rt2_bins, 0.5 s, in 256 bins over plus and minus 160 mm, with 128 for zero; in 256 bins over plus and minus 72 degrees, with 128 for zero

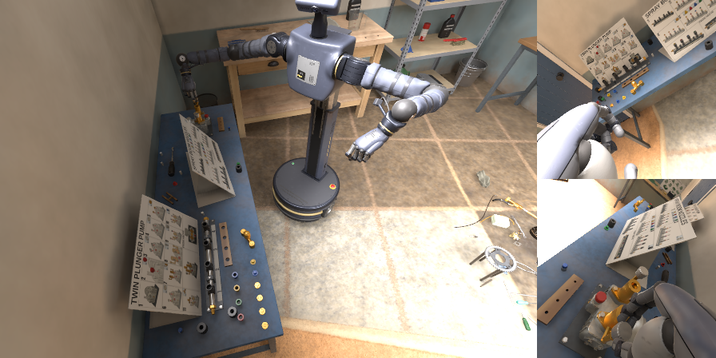R 408 -603 973, -4 1 -100, 59 81 -1, 19, tips 15 30 124, 23 63 125, 7 64 125, -10 43 56, -22 42 51. L 419 460 1154, 0 0 -100, -88 48 0, 23, tips 17 -21 106, 16 -73 108, 6 -44 74, -10 -40 66, -21 -39 60. Base. Camera 1127 666 1860, -46 -44 -77, -66 75 -4

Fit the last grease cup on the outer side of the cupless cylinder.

0 128 128 124 128 128 128 247 127 129 128 128 128 128 128 128 128 128 128 128 128 128 128 128 128 128 128 128 128 194 128 128 128 128 128 128 128 128 128 128 128 128 128 128 128 128 128 128
